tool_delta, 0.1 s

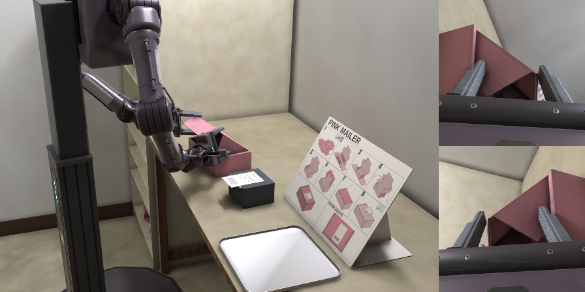R 12 696 1714, 52 3 85, 26 95 -20, 75. L -79 698 1897, 100 3 -8, 0 -94 -33, 75. Base. Camera 827, 0 38 92, 100 0 0

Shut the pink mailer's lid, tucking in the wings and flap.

R498506501500500500507 L507498492500500500499 B500500500
